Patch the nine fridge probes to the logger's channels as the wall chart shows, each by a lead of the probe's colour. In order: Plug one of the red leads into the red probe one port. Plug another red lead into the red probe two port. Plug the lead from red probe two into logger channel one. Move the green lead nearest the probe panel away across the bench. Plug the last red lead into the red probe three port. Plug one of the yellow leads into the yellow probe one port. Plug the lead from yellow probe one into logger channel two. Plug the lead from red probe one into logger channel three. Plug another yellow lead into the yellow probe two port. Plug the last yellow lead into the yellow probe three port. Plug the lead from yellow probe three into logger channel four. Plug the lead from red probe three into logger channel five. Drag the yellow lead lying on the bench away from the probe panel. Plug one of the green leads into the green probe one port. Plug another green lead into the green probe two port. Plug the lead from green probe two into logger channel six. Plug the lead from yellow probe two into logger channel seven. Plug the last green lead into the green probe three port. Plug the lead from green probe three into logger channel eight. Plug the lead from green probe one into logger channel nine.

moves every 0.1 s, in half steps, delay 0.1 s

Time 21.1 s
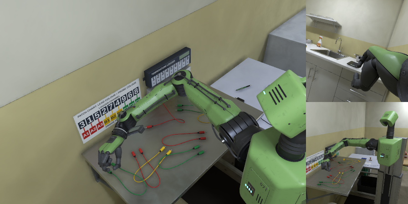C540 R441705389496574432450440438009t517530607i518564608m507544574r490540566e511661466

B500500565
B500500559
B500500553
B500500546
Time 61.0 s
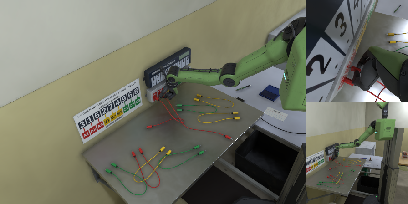C540 R495738541436576492558556559001t518536606i518558607m507545562r489543556e575673498

R484496512
R483496514
hold
hold
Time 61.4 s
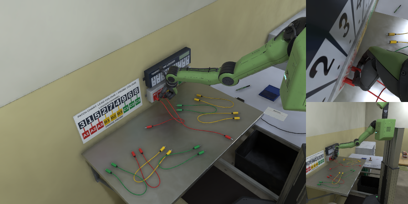C540 R494738542436576492559556559001t517536606i518558607m507545562r489543556e574672498

hold
R485496510499510506500t504522485i505479485
R489496505497520510500
R487496506497516507500
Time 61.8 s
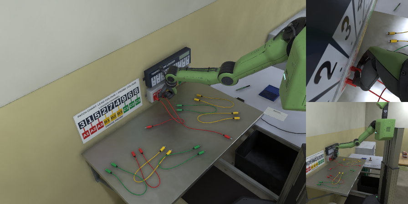C540 R493737542433574495561558554001t517536606i518558608m507545562r489543556e574672498

R486496508498506504500
hold
R484496509
hold
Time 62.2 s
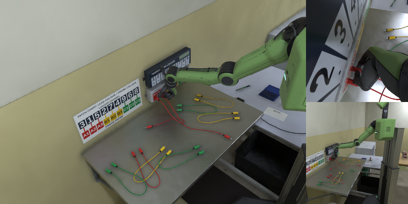C540 R493737542432574497562559552001t516536605i518558608m507545562r489543556e573672498

R483496510
hold
hold
R493498505
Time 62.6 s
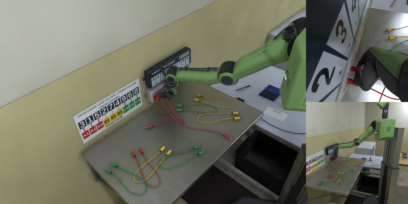C540 R493737542432574497562559552000t516536605i518558608m507545562r489543556e573671498

R502498499501500502500
R505500497
R504500495t503517489i504483489
R504500495t500506497i501493497
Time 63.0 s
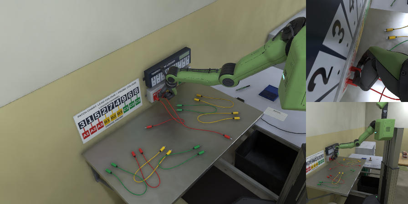C540 R493737542432573497562559552001t517536606i518558608m507545562r489543556e576674497

Rt499499500i500501500
Rt499498500i500502500
Rt500497500i500503500
Rt500496500i500503500
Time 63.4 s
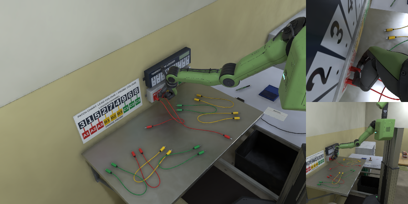C540 R494737542432573497562559552005t517533606i518561608m507545562r489543556e576674497

Rt500495501i499504499m500499505r500498504
Rt500498500m500499506r500499505
Ri500501500m500500506r501499505
Rm500500506r501499506
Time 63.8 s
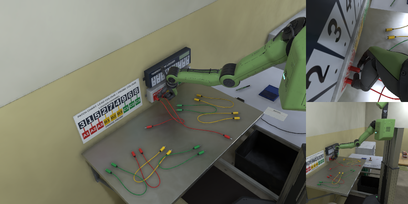C540 R494737542432573497562559552010t517530606i518564607m507545568r490541560e576674497

Rm500499505
Rm499499504r500499504
hold
R502498499m500500501
R507492500502500499500
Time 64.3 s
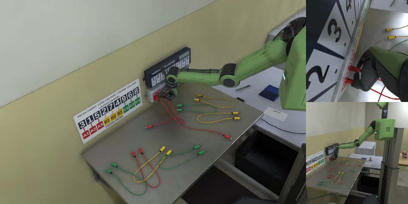C540 R494737542432573497562559552009t517530606i518564608m506544574r490540566e576674497

R516486498
R524480495503502500500
R532480490503502500500
R544476483506498501500
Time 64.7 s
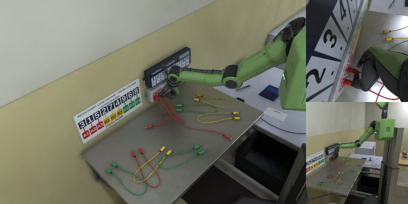C540 R498734541432573499562558552009t517530606i518564608m506544574r490540566e582679497

R555472481511494505500
R552464497520484515500
R543458519532474524500
R531452522536466526500
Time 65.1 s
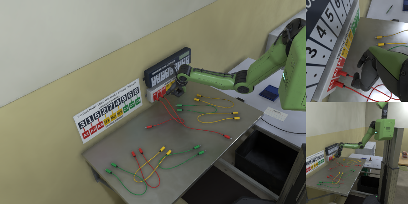C540 R508727540427569502554556563009t517530606i518564608m506544574r490540566e601686498

R523448515536464526500
R518444502535462525500
R516440491536462523500
R515438477533460523500
